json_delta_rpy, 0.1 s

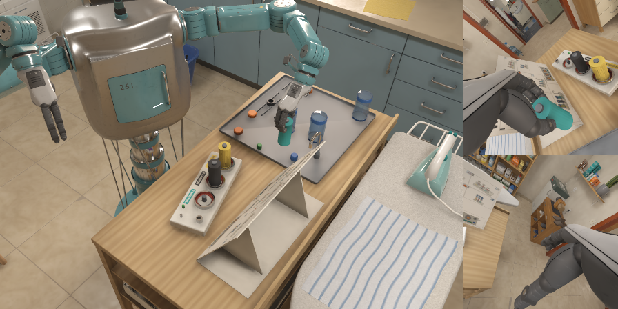R 442 -273 443, 0 0 -100, 100 0 0, 96, tips 15 -12 123, 21 106 124, 4 106 125. L 499 358 242, 0 0 -100, -51 86 1, 34, tips 15 -22 124, 24 -72 125, 6 -72 125. Base. Camera 1342 -221 1142, -63 29 -72, 43 90 0

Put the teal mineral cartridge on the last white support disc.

{"left": {"position": {"x": 1.2, "y": -23.3, "z": -7.1}, "rotation": {"roll": -0.2, "pitch": 0.1, "yaw": -3.2}, "grip": 0.20}}
